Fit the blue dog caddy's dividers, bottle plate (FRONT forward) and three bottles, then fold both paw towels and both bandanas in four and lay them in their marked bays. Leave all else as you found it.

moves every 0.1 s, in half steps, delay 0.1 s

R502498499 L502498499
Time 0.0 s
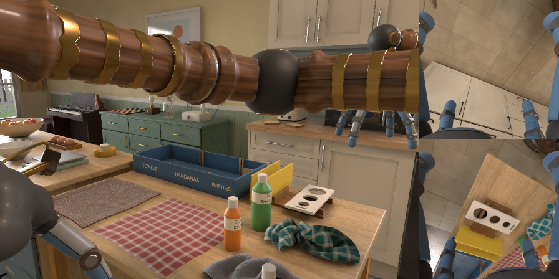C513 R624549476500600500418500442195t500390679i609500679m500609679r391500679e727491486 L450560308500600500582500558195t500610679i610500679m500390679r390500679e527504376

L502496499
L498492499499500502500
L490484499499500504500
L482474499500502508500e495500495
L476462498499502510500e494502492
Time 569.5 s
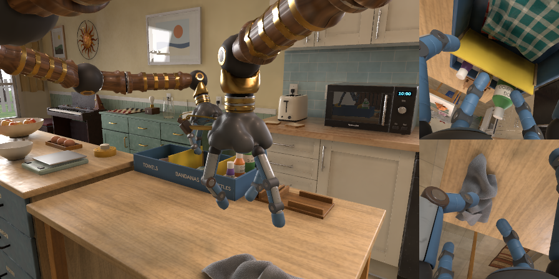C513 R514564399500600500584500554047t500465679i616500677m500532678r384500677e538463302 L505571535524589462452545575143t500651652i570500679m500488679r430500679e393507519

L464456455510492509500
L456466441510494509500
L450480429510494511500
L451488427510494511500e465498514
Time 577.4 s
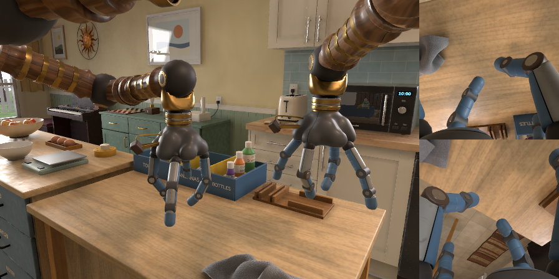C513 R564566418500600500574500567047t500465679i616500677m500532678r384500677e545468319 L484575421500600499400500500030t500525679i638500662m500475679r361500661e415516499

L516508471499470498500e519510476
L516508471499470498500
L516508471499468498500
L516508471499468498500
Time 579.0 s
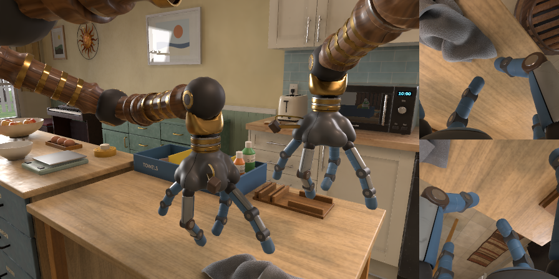C513 R564566418500600500574500567047t500465679i616500677m500532678r384500677e545468319 L500583397503600497440499420030t500525679i638500662m500475679r361500661e428526476

L507528487501488498500
L504534491
L502534494
L499530498
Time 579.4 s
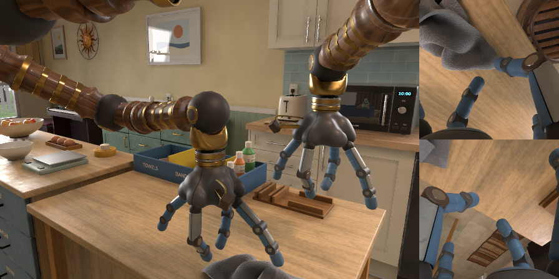C513 R564566418500600500574500567047t500465679i616500677m500532678r384500677e545468319 L502591394503600497447500415030t500525679i638500662m500475679r361500661e428530471

L498520499
L498512499
L498504499
hold
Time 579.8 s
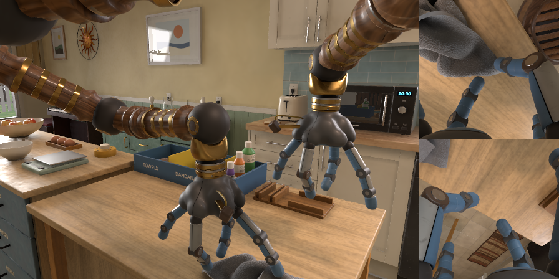C513 R564566418500600500574500567047t500465679i616500677m500532678r384500677e545467319 L503595394504600497447500416030t500525679i638500662m500475679r361500661e427532470

hold
L498500499
L500502500e504494499
L502506501e504496499
L504510499e503500495
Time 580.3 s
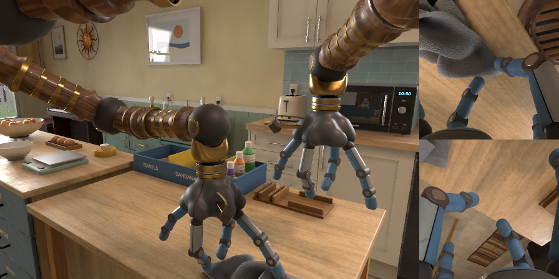C513 R564566418500600500574500567047t500465679i616500677m500532678r384500677e545468319 L503596394504600497446500416030t500525679i638500662m500475679r361500661e427531471

L502516499e502504492
L501518498e500504494
L498520499
L498518499
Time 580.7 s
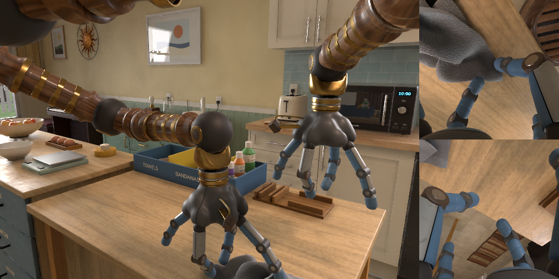C513 R564566418500600500574500567047t500465679i616500677m500532678r384500677e545468319 L504600394504600497446500416030t500525679i638500662m500475679r361500661e427533469

L498518499
L498514499
L498510499
L496508499
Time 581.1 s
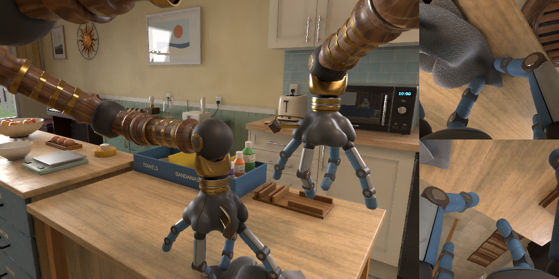C513 R564566418500600500574500567047t500465679i616500677m500532678r384500677e545468319 L504603394504600497446500416029t500525679i639500661m500477678r361500661e427534469

hold
hold
Lt500490501m500507500
Lt500487498m500509498
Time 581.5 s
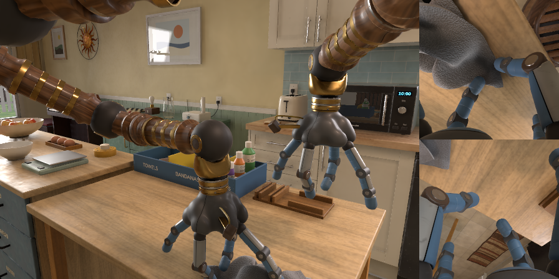C513 R564566418500600500574500567047t500465679i616500677m500532678r384500677e545468319 L504603394505600498446500416028t500525679i639500661m500477678r361500661e427534469

Lt500485496m499509497
Lt500481491m499511496
Lt500482491m499510496
Lm500510496
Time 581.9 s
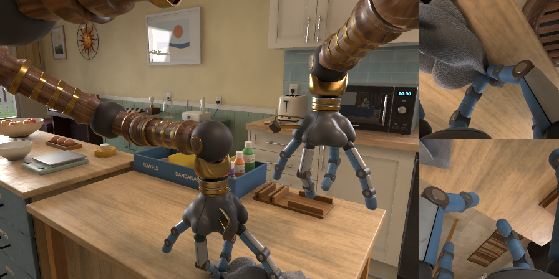C513 R564566418500600500574500567047t500465679i616500677m500532678r384500677e545468319 L504603394504600497446500416003t500508676i639500661m500485676r361500661e427534469

Lm500511495
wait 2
L496500501m500512494
L496496501
L496490501
L496484501
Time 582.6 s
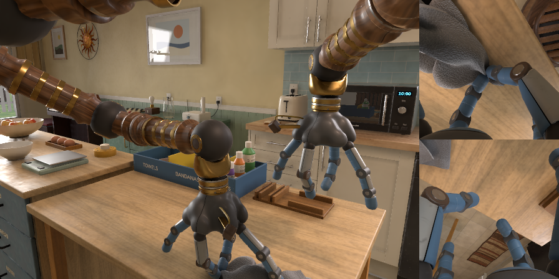C513 R564566418500600500574500567047t500465679i616500677m500532678r384500677e545468319 L504603394504600497446500416002t500507676i639500661m500485677r361500661e427534469

L496478501
L496474501
L494472500
L493472502e507484506
